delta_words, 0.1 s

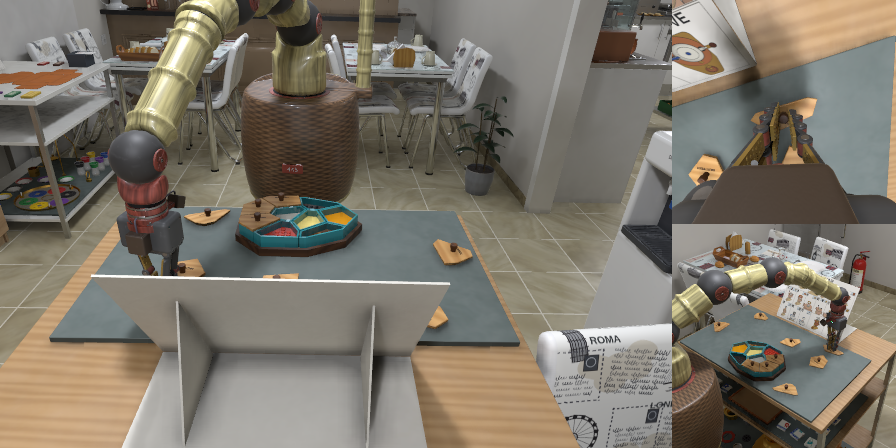R -296 556 700, 0 100 0, -97 0 23, 13. Base. Camera 599, 1 48 87, 100 -3 0

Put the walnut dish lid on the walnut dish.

R right 3 up 14 away 2 tipaway 0 close 13 B500500500
